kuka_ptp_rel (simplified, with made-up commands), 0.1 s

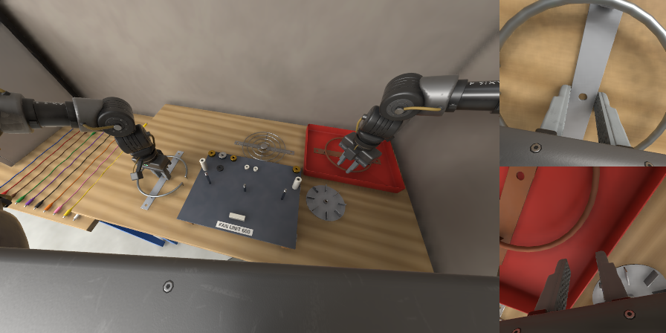R joints 107 43 -124 108 -65 5 30, 498 -334 73, 1 -1 -100, -85 -53 0, 32. L joints 99 50 -124 111 -63 -4 -43, 457 368 12, 0 0 -100, 20 98 0, 30. Torso joints 747. Base. Head 3 55. Camera 122 4 582, 57 3 -82, 5 -100 0

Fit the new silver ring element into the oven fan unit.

R: PTP_REL {A1 0.21, A2 -0.53, A3 -0.52, A4 4.40, A5 0.74, A6 -1.71, A7 -3.21}
R: GRIP(31.2)
L: PTP_REL {A1 0.07, A2 0.04, A3 0.00, A4 -0.04, A5 -0.04, A6 0.10, A7 -0.07}
L: GRIP(0.0)
